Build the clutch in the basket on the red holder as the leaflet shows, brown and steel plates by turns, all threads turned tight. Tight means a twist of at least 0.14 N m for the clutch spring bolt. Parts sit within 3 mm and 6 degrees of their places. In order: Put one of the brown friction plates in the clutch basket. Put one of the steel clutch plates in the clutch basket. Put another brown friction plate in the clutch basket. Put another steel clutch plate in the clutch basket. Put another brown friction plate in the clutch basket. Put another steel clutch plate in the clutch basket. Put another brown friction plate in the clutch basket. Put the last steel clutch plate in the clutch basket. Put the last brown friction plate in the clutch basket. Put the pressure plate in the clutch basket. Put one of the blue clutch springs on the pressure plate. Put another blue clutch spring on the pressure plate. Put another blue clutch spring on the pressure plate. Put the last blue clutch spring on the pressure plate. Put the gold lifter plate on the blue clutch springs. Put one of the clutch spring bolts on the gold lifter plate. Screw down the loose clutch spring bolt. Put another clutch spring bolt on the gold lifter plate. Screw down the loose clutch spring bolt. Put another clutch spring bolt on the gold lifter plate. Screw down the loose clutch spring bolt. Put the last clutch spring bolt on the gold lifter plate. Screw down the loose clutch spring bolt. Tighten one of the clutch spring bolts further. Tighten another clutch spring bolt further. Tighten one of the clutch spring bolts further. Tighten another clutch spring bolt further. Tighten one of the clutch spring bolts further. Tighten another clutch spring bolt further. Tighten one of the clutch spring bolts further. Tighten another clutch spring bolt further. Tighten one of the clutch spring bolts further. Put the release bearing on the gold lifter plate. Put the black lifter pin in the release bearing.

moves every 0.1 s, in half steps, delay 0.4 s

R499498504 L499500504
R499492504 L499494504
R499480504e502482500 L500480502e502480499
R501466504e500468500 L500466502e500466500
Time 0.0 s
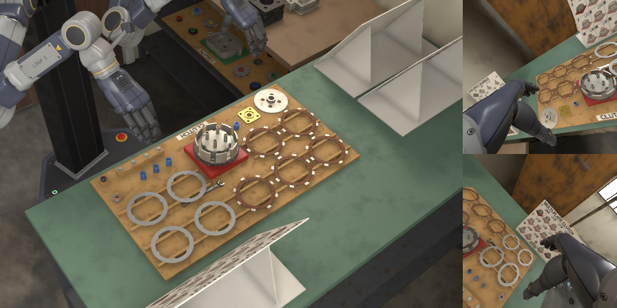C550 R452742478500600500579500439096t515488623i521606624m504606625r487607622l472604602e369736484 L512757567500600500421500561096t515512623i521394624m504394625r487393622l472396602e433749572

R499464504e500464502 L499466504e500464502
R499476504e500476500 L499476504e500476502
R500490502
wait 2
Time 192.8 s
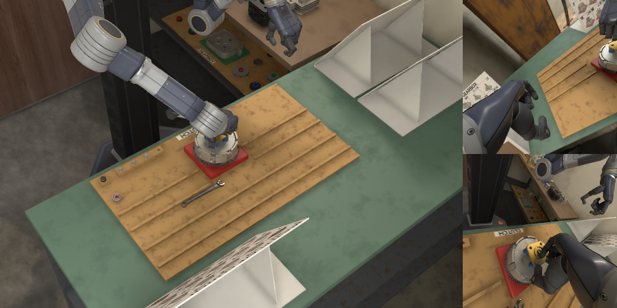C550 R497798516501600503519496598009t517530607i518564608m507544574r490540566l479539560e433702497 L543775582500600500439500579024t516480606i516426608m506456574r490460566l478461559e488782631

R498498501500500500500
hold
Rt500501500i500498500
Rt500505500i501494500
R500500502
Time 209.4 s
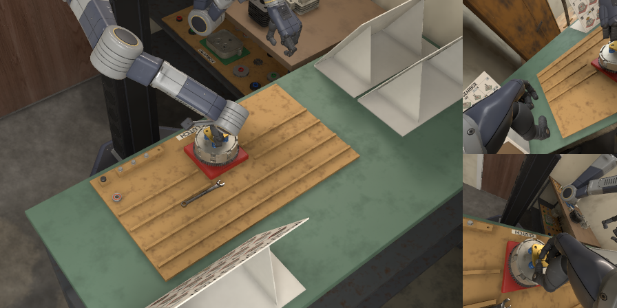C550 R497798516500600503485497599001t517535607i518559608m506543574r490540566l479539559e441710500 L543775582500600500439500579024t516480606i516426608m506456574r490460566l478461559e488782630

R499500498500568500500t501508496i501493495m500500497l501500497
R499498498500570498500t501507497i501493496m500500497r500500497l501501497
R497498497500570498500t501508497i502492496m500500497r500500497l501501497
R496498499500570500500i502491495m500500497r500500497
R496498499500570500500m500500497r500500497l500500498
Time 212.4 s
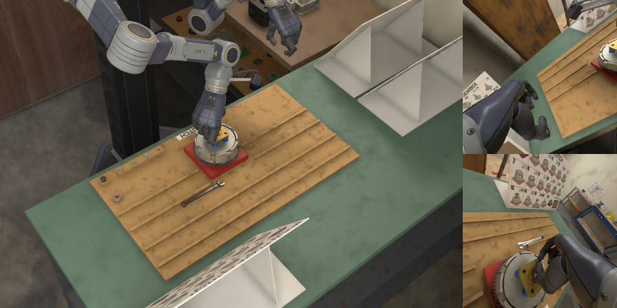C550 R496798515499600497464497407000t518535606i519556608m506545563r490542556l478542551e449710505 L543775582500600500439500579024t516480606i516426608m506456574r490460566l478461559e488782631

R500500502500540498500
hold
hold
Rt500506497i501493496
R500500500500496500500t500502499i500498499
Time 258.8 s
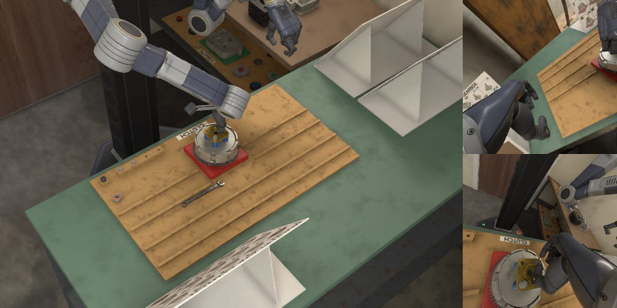C550 R499798529500600503484497599008t517531606i518564608m506543574r490540566l479539560e444706502 L543775582500600500439500579024t516480606i516426608m506456574r490460566l478461559e488782630

R498500501500504500500i500495500
R498500501500508500500t500500501i500495500
R498498501500514500500t500496500i501495500
R498500500500536500500t500500499i500498498
R499500498500558500500t501503498i501497497m500500498r500500498l500500498
R499498496500568500500m500500497r500500497
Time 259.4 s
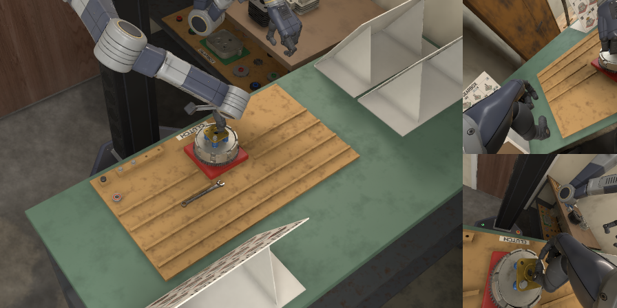C550 R499798529500600503486497599000t517535606i518558608m506543574r490540566l479539560e443706501 L543775582500600500439500579024t516480606i516426608m506456574r490460566l478461559e488782630

R497498497500570498500t501505498i501495497m500500497r500500497l501500497
R497500497500570498500i501493497m500500497r500500497
R497500497500570500500t500505498m500500497r500500497l501501498
R496500499500570500500t501506498i502492496m500500497r500500497l500500498
R496500499500570500500t501507497i502491495m500500497l500500498
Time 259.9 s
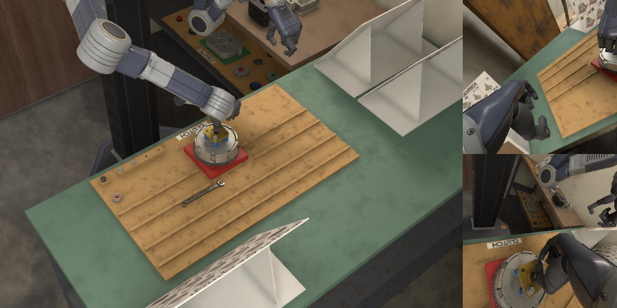C550 R499798529500600503525497597000t517535606i519556608m506543572r490540564l478539558e434704497 L543775582500600499439500579024t516480606i516426608m506456574r490460566l478461559e488782630

R496500499500570500500m500500497r500501498l500501498
R496500501500570500500m500500497r500501498l501501498
R496500501500570500500m500500497r500501498l500501498
R496500501500568500500m500501498
R497500503500568500500e544478521
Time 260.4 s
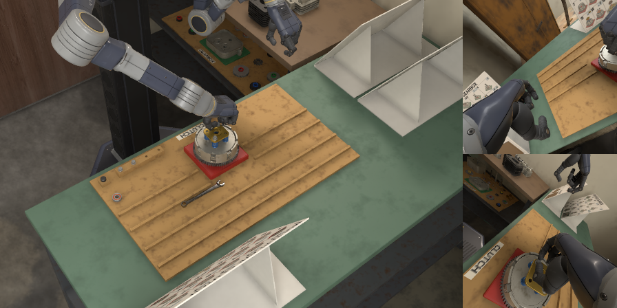C550 R499798528503600502579497561000t517535606i520556608m507544568r490540560l479539555e424695495 L543775582500600500439500579024t516480606i516426608m506456574r490460566l478461559e488782630

R498500501500570500500t501508496m500501499r499501499l500501499e534502512
R496500501500570500500e520526501
R495500503498570501500e519540496
R495500503500570502500i501491494r500501499
R497500503500568502500e542532512
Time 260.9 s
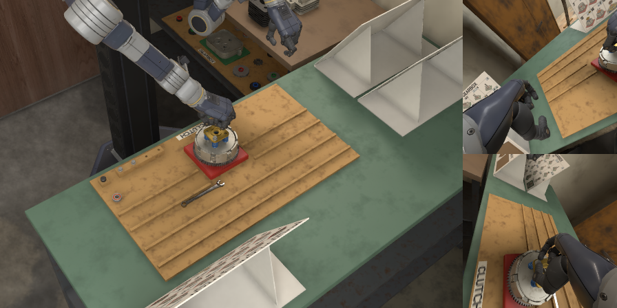C550 R499798528504600501600496499000t518535606i520555608m507544564r490541557l478541552e433685500 L543775582500600500439500579024t516480606i516426608m506456574r490460566l478461559e488782630

R497500505500568502500
R497500505500570500500e548536522
R497500505500570500500
R497500505500570502500e542538522
R499500506500570500500
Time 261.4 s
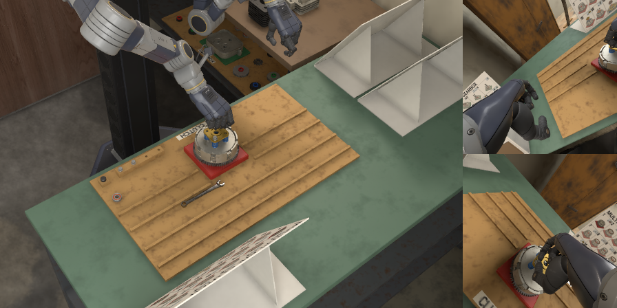C550 R498798527503600498578497437000t518535606i519555608m507545563r490543556l478542551e440694501 L543775582500600500439500579024t516480606i516426608m506456574r490460566l478461559e488782630

R499500504500568500500e535536525
R499500504500568500500
R499500504500570500500
R501500504500570500500e522532520
R501500504500568500500
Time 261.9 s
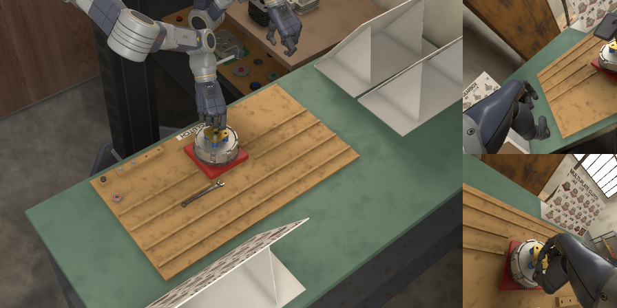C550 R498798528501600497529497404000t518535606i519555608m507545563r490543556l478542551e451704506 L543775582500600500439500579024t516480606i516426608m506456574r490460566l478461559e488782630

R501500504500568500500
R501500502500570500500e511530515
R501500502500570500500
R500500502500564500500
R500500500500538498500
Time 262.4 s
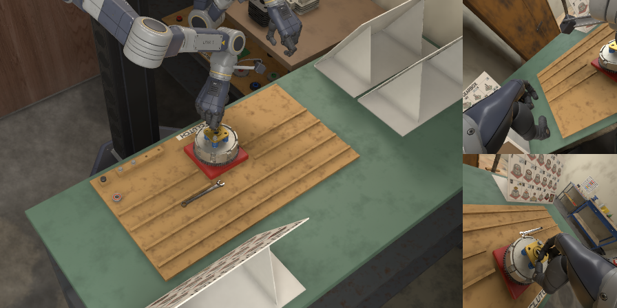C550 R497798528499600497458496409000t518535606i519555608m507545563r490543556l478542551e458713512 L543775582500600500439500579024t516480606i516426608m506456574r490460566l478461559e488782630

R500500500500512498500
hold
R498500500500500500500
Rt500505498i501493496
Rt500502499i500498498
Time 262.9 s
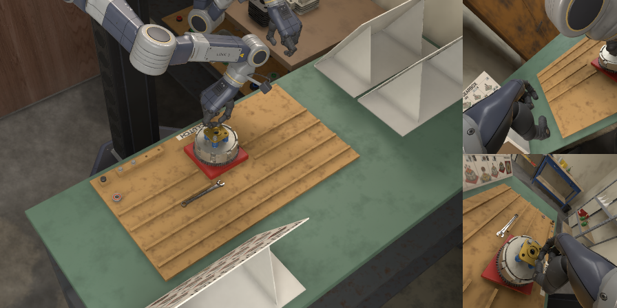C550 R498798529497600498416496446000t518535606i519556608m507545563r490543556l478542551e459720515 L543775582500600500439500579024t516480606i516426608m506456574r490460566l478461559e488782630

R500500500500496500500t500499500i500501500
R500500500500488500500t500498500i500502500
R498500500500478500500t500495501i500504500e500490498
R498498500500452500500t500495500i500505500
R498498501500428500500t500497500i499506500m500499505r500500503l501498502e493472488
R498498501500418498500m500498507r500499504l500499503
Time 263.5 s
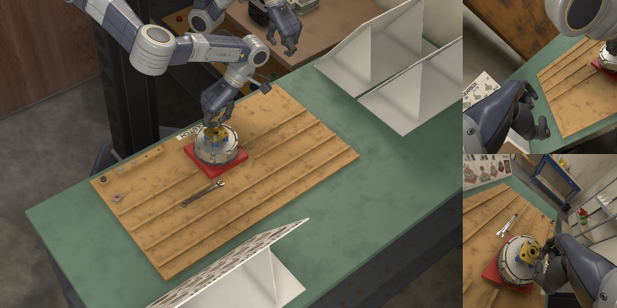C550 R498798529497600498417497445001t518535606i519556608m507545563r490543556l478542551e459720515 L543775582500600500439500579024t516480606i516426608m506456574r490460566l478461559e488782630

R498500500500416498500m500498507r500498507l500498506e482462479
R496498499498416500500i499501499m500500506r500499504
R496498499498416500500r500501503l500500503e475458477
R498500500500416500500m500501503r500500502l501500502
R498498500500418500500r500500502e463458475
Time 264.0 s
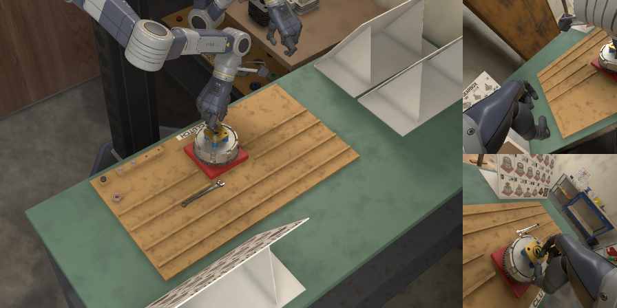C550 R498798529499600497461497408008t518530606i518563608m507543569r490542559l478540554e458715512 L543775582500600499439500579024t516480606i516426608m506456574r490460566l478461559e488782630

R498498500500418500500e445470464
R498500500502416500500r500499501l500500501e420496454
R499500498502416499500r500499501e415496459
R500498498500416498500e414492465
R500498500500416498500e416488472
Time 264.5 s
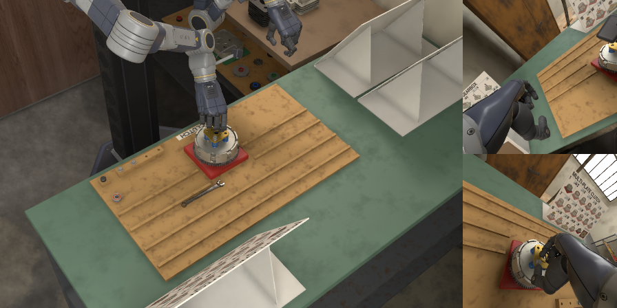C550 R498798528501600497540496408009t518530606i518564607m507544574r490541565l479539559e450703506 L543775582500600499439500579024t516480606i516426608m506456574r490460566l478461559e488782630

R502498500500418498500e430482481
R502498499500418498500
R502498499502416499500
R504498499502416499500
R504498499500418498500
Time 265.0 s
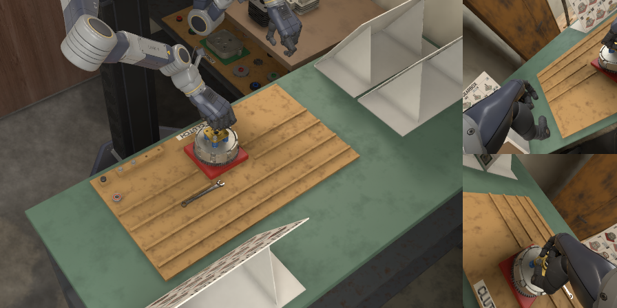C550 R498798528502600498591497459009t518530606i518564607m507544574r490540566l479539560e429700495 L543775582500600500439500579024t516480606i516426608m506456574r490460566l478461559e488782630

R504498499500418500500e541480518
R504496501502416500500e535504510
R501498504502416500500i500499500e521534499
R501498504502416500500e512554493
R497500503500418502500e516568494
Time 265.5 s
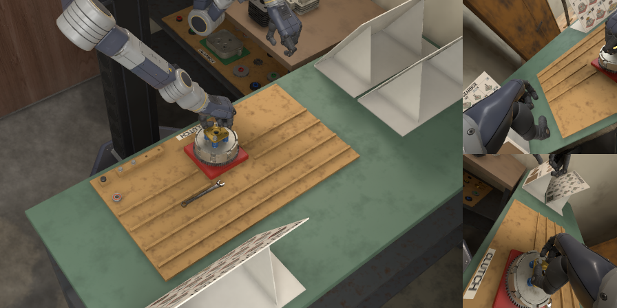C550 R499798528504600501589496545009t518530606i518564607m507544574r490540566l479539560e429688498 L543775582500600500439500579024t516480606i516426608m506456574r490460566l478461559e488782630

R497500503500418502500e525574500
R499500504500416500500e542564512
R499500504500422500500
R499498506500452502500
R499498506500484502500
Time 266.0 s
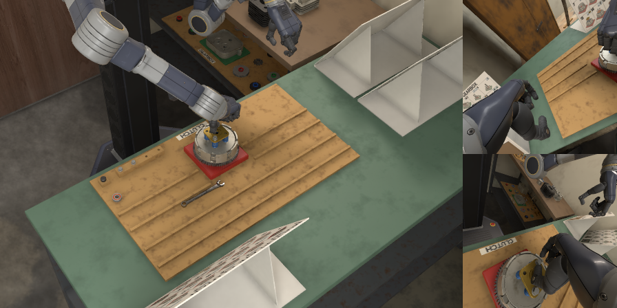C550 R499798529502600503537497593009t518530606i518564607m507544574r490540566l479539560e434697498 L543775582500600500439500579024t516480606i516426608m506456574r490460566l478461559e488782630

hold
hold
hold
hold
Rt499505500i500495500
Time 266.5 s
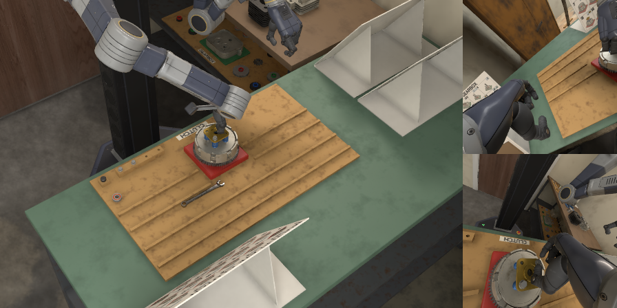C550 R499798529499600503484497599009t518530606i518564607m507544574r490540566l479539560e444706502 L543775582500600499439500579024t516480606i516426608m506456574r490460566l478461559e488782631

R500498502
Ri501495500
R498498500500502500500i500495500
R498498500500508500500t500499500i500495500
R498498501500516498500t500496500i500495500
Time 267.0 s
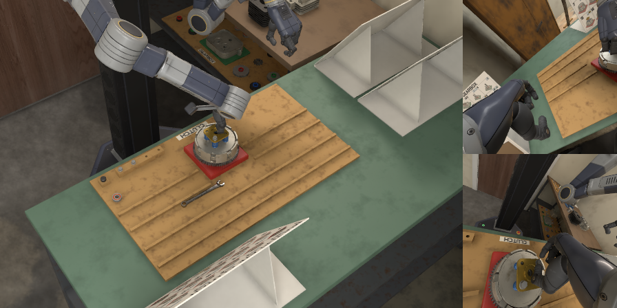C550 R499798529499600503484497599007t518531606i518562608m507544574r490540566l479539560e444706502 L543775582500600500439500579024t516480606i516426608m506456574r490460566l478461559e488782631

R498500500500538498500t500499500i500499499
R499500498500558500500t501503499i501497498m500500498r500500499l500500499
R499500496500568500500t501507497i501495496m500500497r500500497l501500497
R499498496500570500500t501508496i501493495m500500497
R497498497500570500500m500500497r500500497l501501497
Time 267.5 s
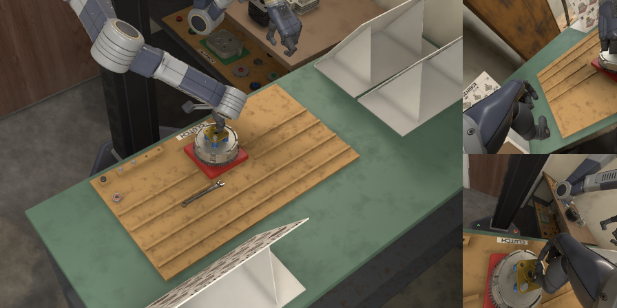C550 R499798529500600504495496600002t517533606i519555608m507544574r490540566l479539560e442706501 L543775582500600499439500579024t516480606i516426608m506456574r490460566l478461559e488782631

R497498497500570500500t501508497i502491495m500500497r500500497
R496498499500570500500m500500497l500500498
R496498499498568500500m500500497r500500497l500500498
R496500501500568500500t500507496m500500497l500500498
R496500501500570500500
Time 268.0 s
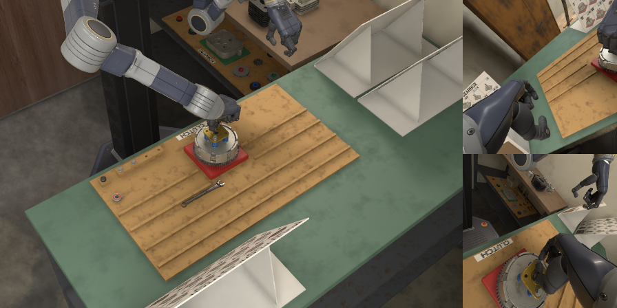C550 R499798529502600503556497583000t518535606i519556608m507544570r490540562l479540556e428701495 L543775582500600500439500579024t516480606i516426608m506456574r490460566l478461559e488782631

R496500501500570500500i501490494m500500497r500501498l500501498
R497500503500570500500
R498498501500570500500e544480523
R498498501500568500500m500501498r499501499l500501499e528506511
R496500501498568500500e517528498
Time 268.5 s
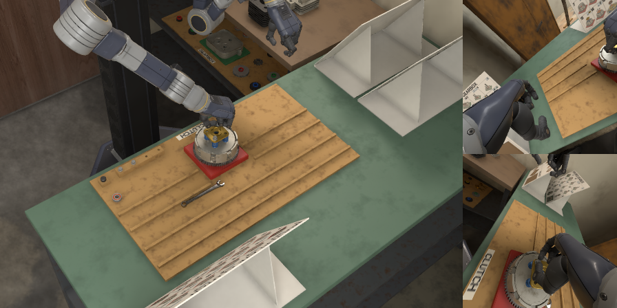C550 R499798528503600501595497531000t518535606i519556608m507544566r490540559l479540553e427690497 L543775582500600500439500579024t516480606i516426608m506456574r490460566l478461559e488782631

R495500503498570500500e519540496
R495500503500570502500t500508496r500501499
R495500503501568502500
R495500503500568500500e545532517
R495500505500568500500
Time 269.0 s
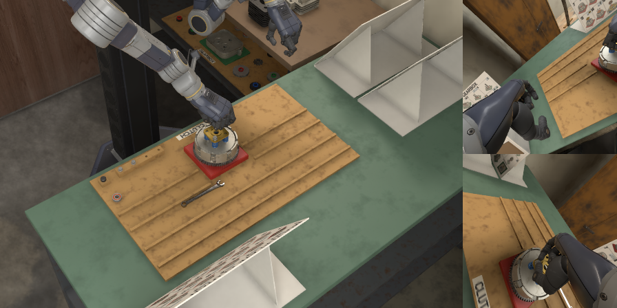C550 R499798528504600499594496466000t518535606i519555608m507545562r490542557l478542551e435688500 L543775582500600500439500579024t516480606i516426608m506456574r490460566l478461559e488782630

R497500505500568502500e544536521
R497500505500568500500
R497500505500570500500e536536521
R499500506500570500500
R499500506500568500500e530534522
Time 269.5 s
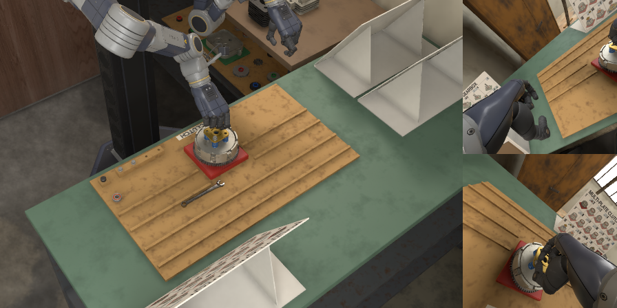C550 R498798528502600497553497415000t518535606i519555608m507545562r490542556l478542551e445698503 L543775582500600500439500579024t516480606i516426608m506456574r490460566l478461559e488782630

R499500504500568500500
R499500504500568500500
R501500504500568500500e518532519
R501500504500568498500
R501500504500568498500e513526515
